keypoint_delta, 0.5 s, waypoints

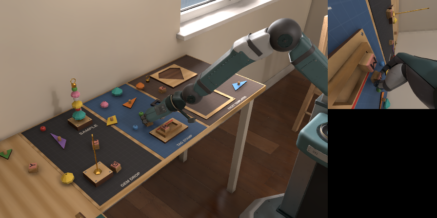R -53 760 1018, -33 73 59, -88 0 -48, 11, tips 15 27 125, 16 63 126, 6 44 72. Base. Camera 784, 1 57 82, 100 -1 0

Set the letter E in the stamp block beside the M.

R461472547569556404583556432t500504500i500496499m500500498 B500500499
